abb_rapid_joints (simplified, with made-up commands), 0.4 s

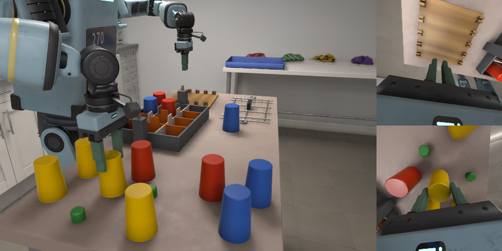R joints 110 98 -123 129 -105 74 -132, 252 -446 89, 0 0 -100, -26 -97 0, 52. L joints 117 72 -120 127 -92 77 -136, 332 334 156, 0 0 -100, -18 -98 0, 13. Torso joints 515. Base. Camera 483 -964 386, -10 92 -37, 99 10 -1
T_ROB_R: MoveAbsJ [109.7,97.5,-123.0,128.7,-104.8,74.3,-131.5], v10, fine, tool0;
T_ROB_R: g_MoveTo 52.1;
T_ROB_L: MoveAbsJ [116.9,72.0,-119.7,127.5,-92.5,76.9,-135.9], v10, fine, tool0;
T_ROB_L: g_MoveTo 12.8;
Set_torso [514.7];
Set_base [0.0,0.0,0.0];

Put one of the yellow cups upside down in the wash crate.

T_ROB_R: MoveAbsJ [114.1,97.0,-111.0,133.6,-94.7,87.5,-128.1], v300, fine, tool0;
T_ROB_R: g_MoveTo 49.3;
T_ROB_L: MoveAbsJ [116.9,72.0,-119.8,127.4,-92.5,76.9,-135.9], v10, fine, tool0;
Set_base [-0.1,0.0,0.0];
